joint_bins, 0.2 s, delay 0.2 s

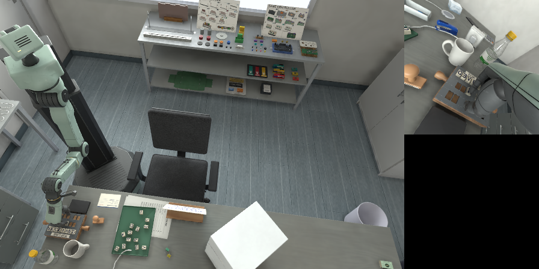R joints 33 6 120 -6 -95 10, 484 -260 70, -7 7 -99, 71 -70 -10, 13, tips 19 34 148, 20 79 150, 8 52 89, -13 48 80. Torso joints 578. Base. Camera 1165 103 1500, -43 35 -84, 57 82 5

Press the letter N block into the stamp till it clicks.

125 134 132 126 118 130 31 128 128 128 128 126 128 128 128 128 128 128 128 128 128 128 128
